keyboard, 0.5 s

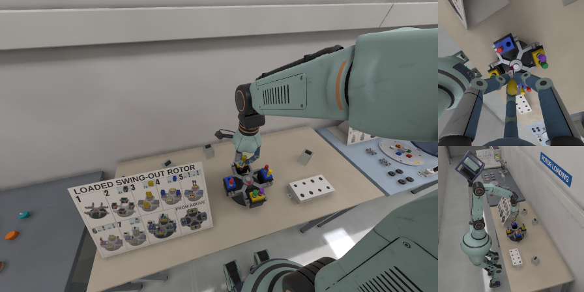R 89 432 334, 1 100 0, 65 -1 76, 8, tips 0 -10 146, 11 7 146, -11 7 146. Base. Camera 683, 0 73 69, 100 0 0

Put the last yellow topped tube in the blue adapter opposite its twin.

> a37 f47 e4 x8
